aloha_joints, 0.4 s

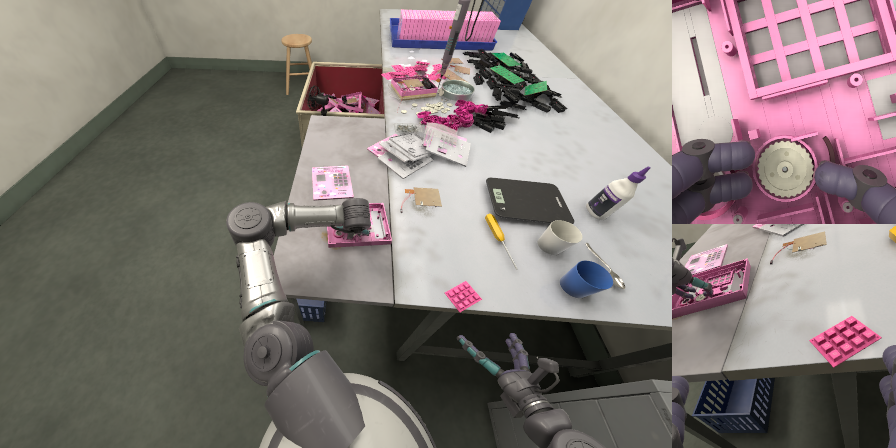R joints 138 49 47 141 18 18 20, 305 -25 126, 50 77 -39, 78 -60 -19, 83, tips 0 -50 96, 8 49 97, -8 49 97. L joints 111 76 67 111 70 83 -20, 343 362 8, 27 31 -91, 57 -82 -11, 24, tips 0 18 85, 8 -17 84, -8 -18 85. Torso joints 129. Camera 28 57 610, 39 47 -79, 77 -64 0
[1.929, 1.323, 1.174, 1.936, 1.217, 1.453, -0.354, 0.29, 0.000, 0.018, 0.085, 0.008, -0.017, 0.084, -0.008, -0.018, 0.085, 2.415, 0.851, 0.821, 2.465, 0.316, 0.320, 0.341, 1.00, 0.000, -0.050, 0.096, 0.008, 0.049, 0.097, -0.008, 0.049, 0.097, 0.129]

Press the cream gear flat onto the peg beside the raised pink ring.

[1.942, 1.333, 1.178, 1.951, 1.210, 1.454, -0.376, 0.15, 0.000, 0.011, 0.085, 0.008, -0.012, 0.085, -0.008, -0.013, 0.085, 2.415, 0.851, 0.821, 2.465, 0.316, 0.320, 0.341, 1.00, 0.000, -0.050, 0.096, 0.008, 0.049, 0.097, -0.008, 0.049, 0.097, 0.129]
